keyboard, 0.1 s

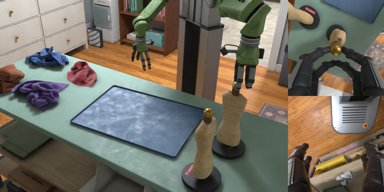R -28 904 1863, 0 100 0, 50 0 -86, 126, tips 18 -74 147, 18 74 147, -18 74 147, -18 -74 147. L 332 563 986, -1 100 0, 15 0 99, 20, tips 19 18 146, 18 -18 146, -18 -6 142, -18 6 142. Base. Camera 1627, -1 52 85, 100 1 0

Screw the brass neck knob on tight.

L> a2 s3 e13 x15 thumb 0 1 0 middle 0 -1 1 ring 0 1 1
